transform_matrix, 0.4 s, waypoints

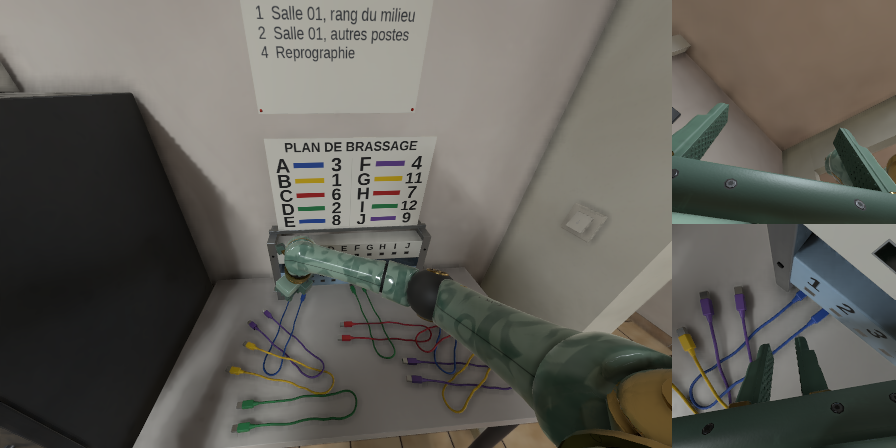R 600 -117 930, 34 10 -94, 49 -87 9, 24. L 219 349 1301, 0 -14 99, -90 -44 -6, 110. Base. Head -25 32. Camera 125 -38 1467, 77 -36 -53, -42 -91 0
right matrix: 0.803 0.491 0.339 0.600 0.489 -0.867 0.098 -0.117 0.342 0.087 -0.936 0.930; gripper: 0.024
left matrix: -0.441 -0.897 0.000 0.219 0.888 -0.437 -0.142 0.349 0.128 -0.063 0.990 1.301; gripper: 0.110
base: 0.000 0.000 0.000
head: -0.437 0.558

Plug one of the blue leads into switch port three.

right matrix: 0.855 -0.010 0.518 0.610 0.017 -0.999 -0.046 -0.139 0.518 0.048 -0.854 0.902
left matrix: -0.441 -0.897 0.000 0.219 0.888 -0.437 -0.142 0.349 0.127 -0.063 0.990 1.301
